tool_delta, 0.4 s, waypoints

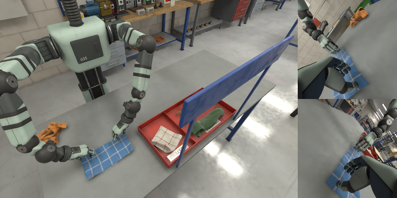R -325 731 317, 0 100 1, 84 0 55, 34, tips 13 16 104, 18 63 105, 3 63 105, -10 63 102. L -166 731 436, -1 100 0, 79 1 62, 34, tips 12 -16 105, 18 -63 105, 4 -63 105, -11 -63 102. Base. Camera 770, -1 72 69, 100 1 0

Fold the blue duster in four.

R499500524500500500499t500499500i500500500m500500500r500500500 L500500524500500500501t500501500i500500499m500499500r500500499 B500500500
